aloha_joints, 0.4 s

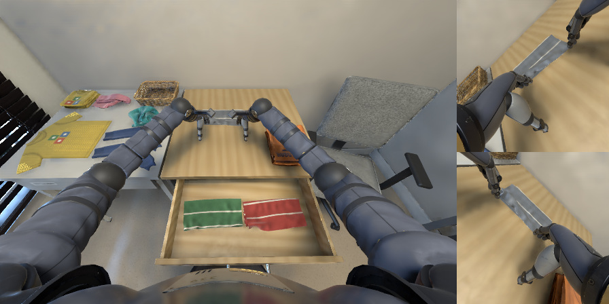R joints 52 14 -47 70 32 -67 27, 681 -67 867, -3 7 -100, 97 22 -1, 96, tips 15 -12 123, 21 106 124, 4 106 125, -12 107 121, -28 105 102. L joints 53 22 -50 73 38 -65 28, 681 119 869, -3 -6 -100, -98 19 2, 96, tips 15 12 123, 21 -105 124, 4 -106 125, -12 -107 122, -28 -105 102. Torso joints 703. Base. Head 0 52. Camera 125 0 1407, 61 0 -79, 0 -100 0
[0.927, 0.378, -0.874, 1.275, 0.656, -1.140, 0.482, 1.00, 0.015, 0.012, 0.123, 0.021, -0.105, 0.124, 0.004, -0.106, 0.125, -0.012, -0.107, 0.122, -0.028, -0.105, 0.102, 0.910, 0.245, -0.828, 1.223, 0.561, -1.165, 0.466, 1.00, 0.015, -0.012, 0.123, 0.021, 0.106, 0.124, 0.004, 0.106, 0.125, -0.012, 0.107, 0.121, -0.028, 0.105, 0.102, 0.703, 0.000, 0.000, 0.000, 0.001, 0.909]

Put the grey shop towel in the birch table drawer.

[1.077, 0.201, -0.856, 0.799, 0.737, -0.993, 0.257, 1.00, 0.015, 0.012, 0.123, 0.021, -0.106, 0.124, 0.004, -0.106, 0.125, -0.012, -0.106, 0.122, -0.028, -0.104, 0.103, 1.050, 0.094, -0.808, 0.781, 0.628, -0.996, 0.282, 1.00, 0.015, -0.012, 0.123, 0.021, 0.106, 0.124, 0.004, 0.106, 0.125, -0.012, 0.107, 0.121, -0.028, 0.105, 0.102, 0.703, 0.000, 0.000, 0.000, -0.001, 0.908]
